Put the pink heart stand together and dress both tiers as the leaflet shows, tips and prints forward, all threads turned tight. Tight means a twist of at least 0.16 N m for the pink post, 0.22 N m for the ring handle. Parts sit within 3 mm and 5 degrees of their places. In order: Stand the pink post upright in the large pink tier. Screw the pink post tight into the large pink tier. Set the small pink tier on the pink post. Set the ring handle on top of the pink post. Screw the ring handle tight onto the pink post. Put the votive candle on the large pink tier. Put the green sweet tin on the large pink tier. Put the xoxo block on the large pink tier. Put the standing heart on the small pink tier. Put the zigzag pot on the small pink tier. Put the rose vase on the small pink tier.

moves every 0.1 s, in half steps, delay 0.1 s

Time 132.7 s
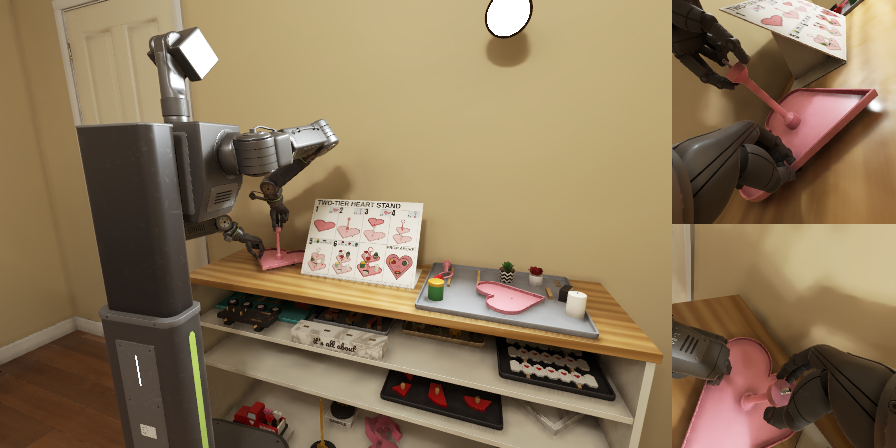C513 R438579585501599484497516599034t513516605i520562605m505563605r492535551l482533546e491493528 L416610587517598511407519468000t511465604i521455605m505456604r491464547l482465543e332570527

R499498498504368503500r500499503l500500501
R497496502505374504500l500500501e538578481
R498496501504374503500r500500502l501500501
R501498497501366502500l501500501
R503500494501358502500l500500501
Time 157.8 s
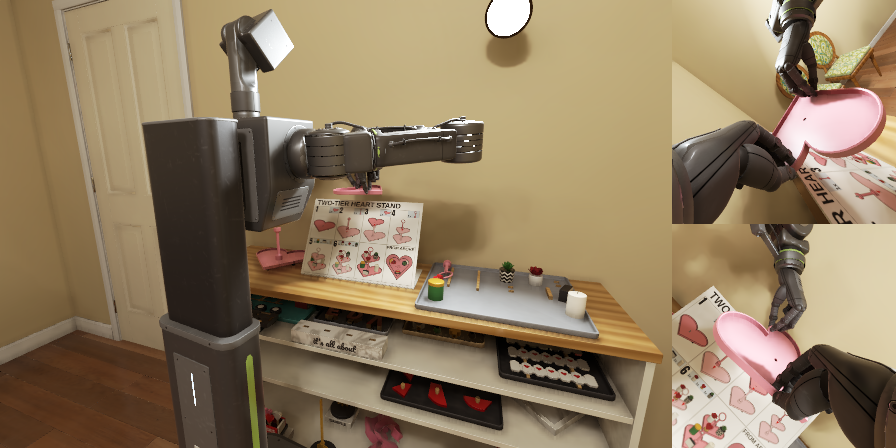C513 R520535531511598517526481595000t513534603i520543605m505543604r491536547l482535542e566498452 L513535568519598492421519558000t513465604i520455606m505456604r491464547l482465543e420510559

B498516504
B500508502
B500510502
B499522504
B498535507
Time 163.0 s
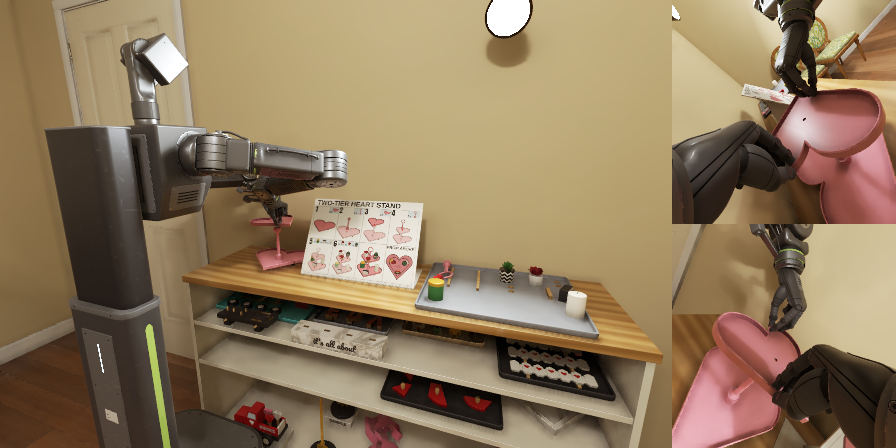C513 R442570570505598519514481597000t513534603i520543605m505543604r491536547l482535542e496515494 L430570606515599496413515548000t513465604i520455606m506456604r491464547l482465543e342526582

R496512498e500502503 L496510498
R499512498500500500500 L499512498
R497510500 L499510498
Rt503530482i495483490m499483489
hold
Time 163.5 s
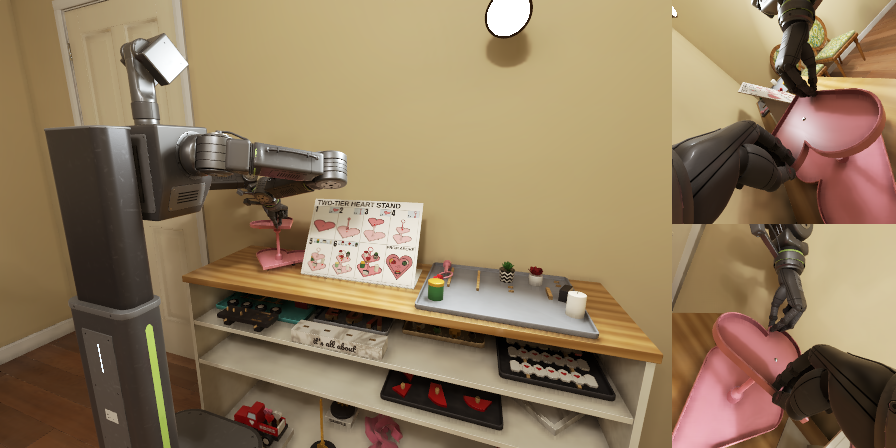C513 R441573570504598519514481597000t513534603i520543605m505543604r491536547l482535542e495516495 L430573606515599496413515548000t513465604i520455606m506456604r491464547l482465543e343527581

R498498497
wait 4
R497504500499500498500 L496506498499500498500
R497508500496500498500 L496514498498500497500t504473485i497513494m498514491
R497508500 L496514498t501490496i499505498m499505497
L496508498499500498500t500501500i500499500m500499500
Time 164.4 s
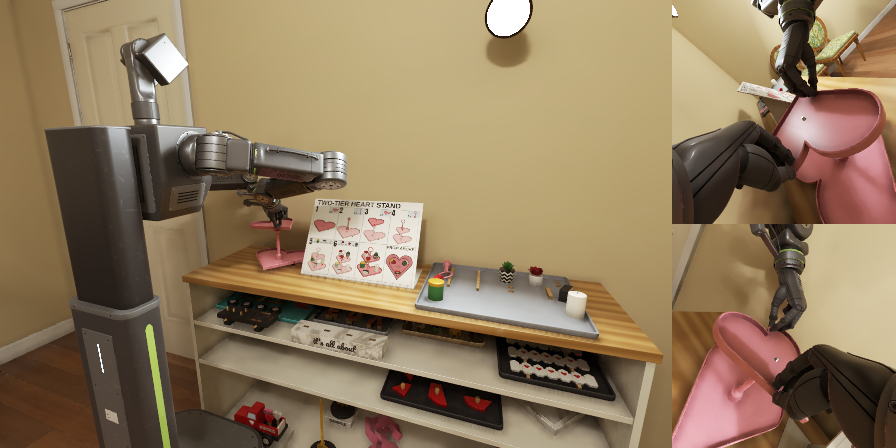C513 R441574570505598518514482597000t513534603i520543605m505543605r491536547l482535542e495516495 L430574606516599495413516547000t513465604i521455606m506456604r491464547l482465543e343529581

Li499498500
L498498497t500501500i500498500m500498500
R498498497 Lt500501500i500498500m500498500
Lt500505500i500494500m500494500r500501501l500501501
Lt500510499i499491499m500491500r500500503
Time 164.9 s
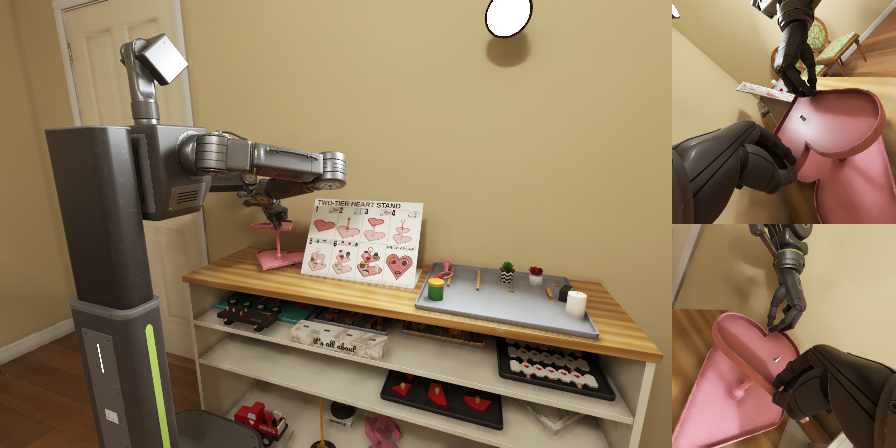C513 R441574570505598517514482597000t513534603i521543605m505543605r491536547l482535542e495516495 L430575606516599494414517547003t513468604i521452606m506453605r491464547l482465543e343529581

Lt500508500i499493500r500502505l500501503
Lr500501503l501502505
Li500499500r501502504
Ll500500503
Ll500500501
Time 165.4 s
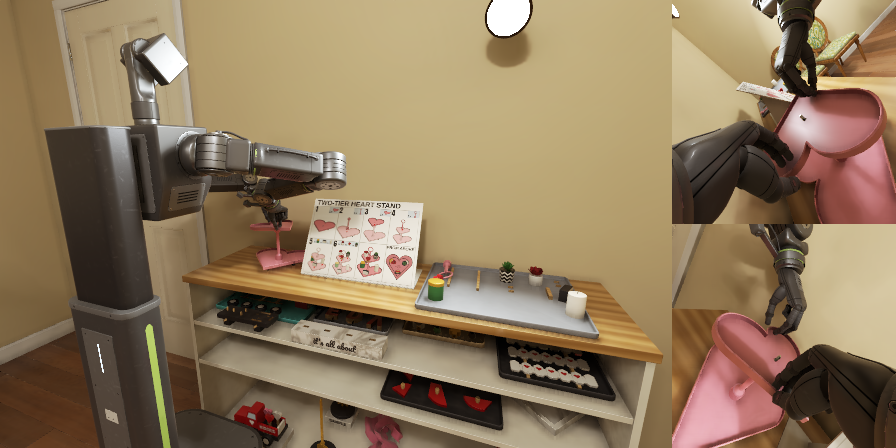C513 R441575570505598517514482597000t513534603i521543605m505543605r491536547l482535542e495516495 L430575606516599494414517547020t513477604i520445605m506445605r492466553l482467548e343529581

Lr500500502l500500501
L497494500l501501502
L497478500
L497462500l500500501
R492498499500510500500 L498450497e495472511
R486498498500522500500 L498450497
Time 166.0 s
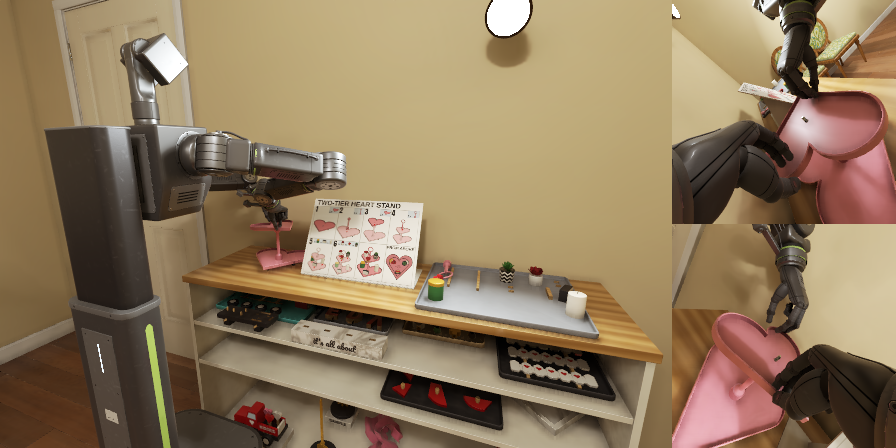C513 R441575570505598517515482597000t512534603i521543605m505543605r491536547l482535542e495516496 L430570606516599494414517547020t513477604i520445605m506445605r492467555l482467550e342527582

R479498498500532500500 L498464497
R470500499501536502500e470498565
R464500501500538503500e449416612
R461500503498550501500t505530482e398322667 Le504498499
R466498507499564498500e341282685
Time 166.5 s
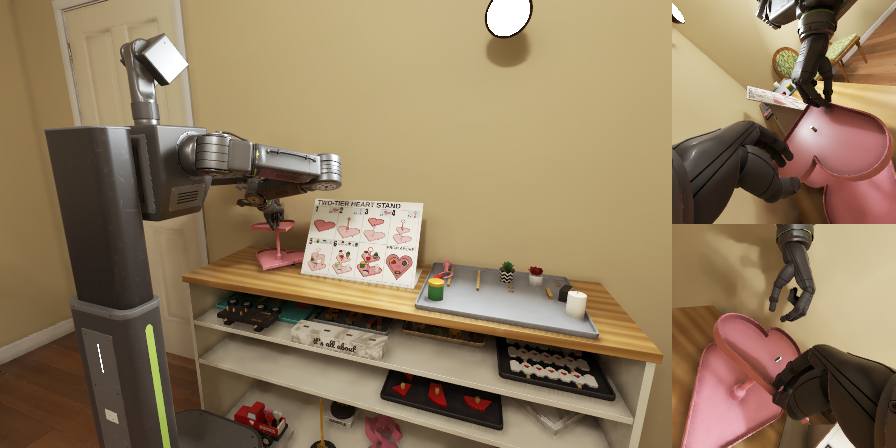C513 R436575570507599516535483592000t513534603i521544605m505543604r491536547l482535542e487509512 L430566606516599494413516547020t513477604i520445605m506445605r492467555l482467550e342524583

R474494511498578494500e305306664
R474492516500586493500t502530481i494481489m499486490e300366623 L494498499
R472492520501584494500e323418585
R472494522500576497500e355458558
R475496520502564499500e390478538
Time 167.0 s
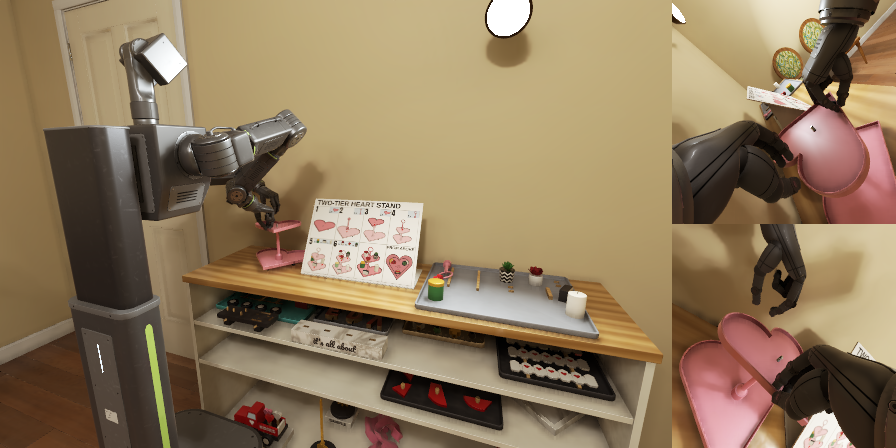C513 R430575573515598509576483563000t513534603i520543605m505543604r491536547l482535542e452481537 L429566606516599494414517547020t513477604i520445605m506445605r492467555l482467550e342524583

R479498519500552500500t503528485i495484492m499485491e418492526
R486500515500536500500t501513494i498493497m500493496e447498515
Rt501500500i500501500m501500500
R497498502t500499500m500501500
Rt500499500i500502500m499502500
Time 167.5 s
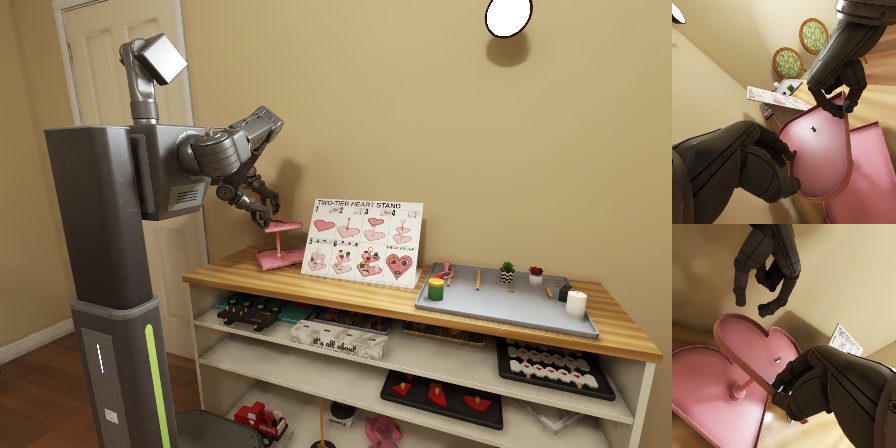C513 R427575576518598504591482538000t513532603i520544605m506544605r491536547l482535542e442480540 L430566606516599494414517547020t513477604i520445605m506445605r492467555l482467550e342524583

Rt500499500i500502500m499502500
Rt500497500i500504500m499504500
Rt500491500i500509500m500510500r500499503l501498502
Rt500491500l500498504
Rt500495501i500507500r500498506l500499503
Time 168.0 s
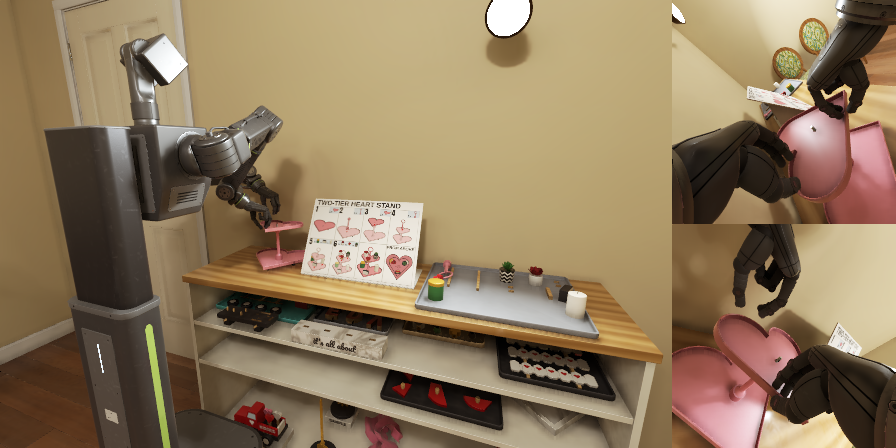C513 R427575576518598504591482538012t513526603i520551605m505551605r491535548l482534543e441480540 L430566606516599494414517547020t513477604i520445605m506445605r492467555l482467550e342524583

Rr500499503l500499505
hold
Rr500500502
R500488497
R500472497l501500501
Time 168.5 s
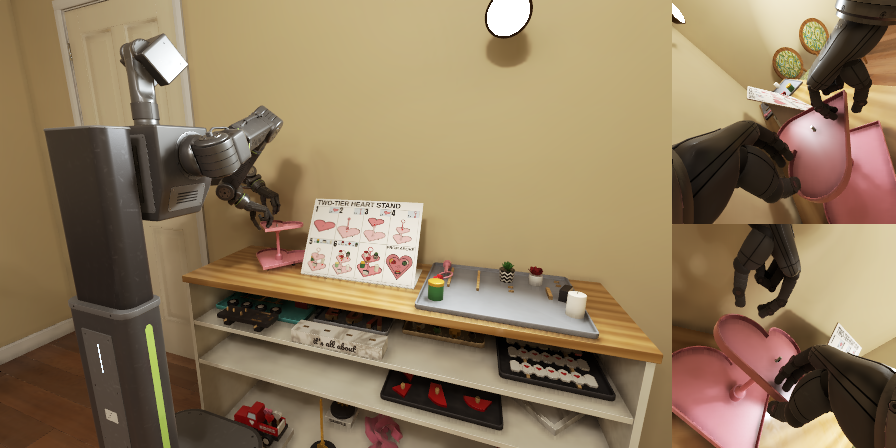C513 R427575576518598504591482538020t513523604i520556605m505555605r491534553l482532549e442480540 L430566606516599494414517547020t513477604i520445605m506445605r492467555l482467550e341524583

R500462497r500500502e502470489
R500460497e499468488
R500470497
R499480498r500500501
hold
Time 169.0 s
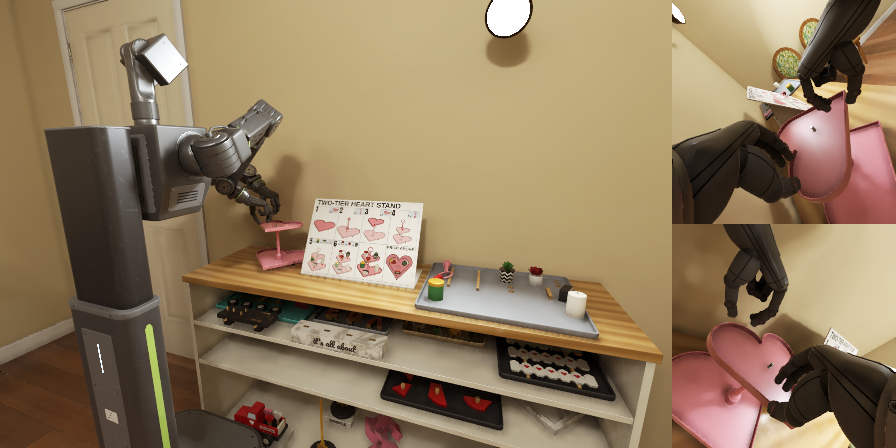C513 R427568576517598504591482538019t513523604i520556605m505555605r492534555l482532550e442475538 L430566606516599494414517547020t513477604i520445605m506445605r492467555l482467550e342524583

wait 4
R500500497
R502500496 L500498497
hold
L502498496
hold
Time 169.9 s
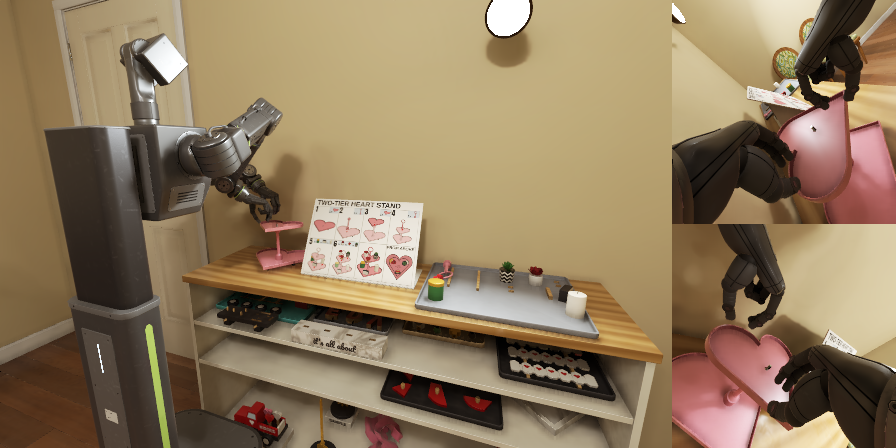C513 R427568576517598504591482538019t513523604i520556605m505555605r492534555l482532550e442474538 L430566606516599494414517547020t513477604i520445605m506445605r492467555l482467550e342524583

hold
hold
R520494491497486500500t500499500i500501500m500502500 L474490498
R541490481493472500500 L446480499
R567490470488454501500 L406468502
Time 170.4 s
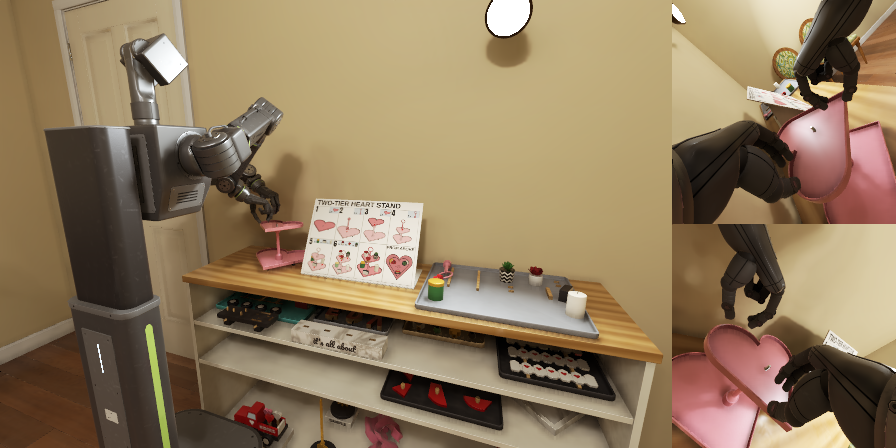C513 R429567575517598504589483543021t513523604i520556605m505556605r492534555l482532550e444473536 L427565606516599494413517547020t513477604i520445605m506445605r492467555l482467550e338524583

R583494461485444503500 L375460502
R594502453484436501500e621482429 L356454503
R600510447482432503500e639498412 L346450503498500501500
R599520443482430503500e659528393 L344450504
R601524442482430503500e670556363 L344450504
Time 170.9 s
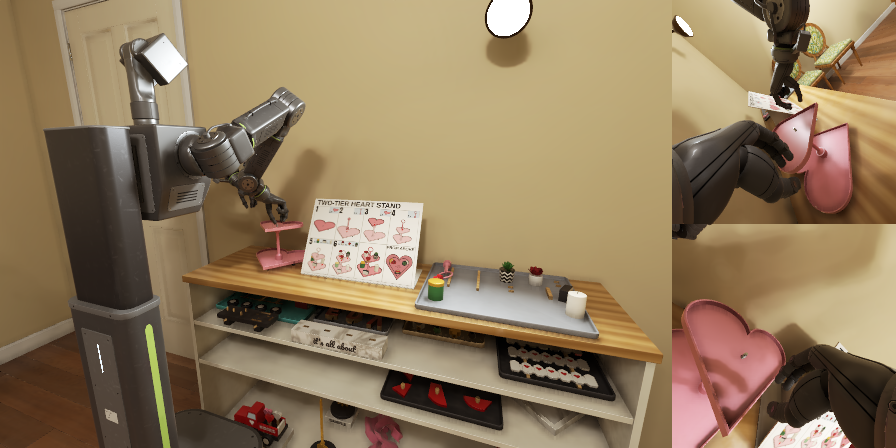C513 R447568566515599500562491578022t513522604i520557605m505557605r492534555l482532550e468469522 L400556607516599495413517547020t513477604i520445605m506445605r492467555l482467550e312522583

R598528438484430501500e671582336 L350452505e383462472
R599528435484432501500e652594313 L361454504e394456471
R597528429486432500500e620596298 L386462502e420460473
R598528427484432499500e586594298 L412470500e445470480
R597528422483430500500e554586306 L446482499e466480487
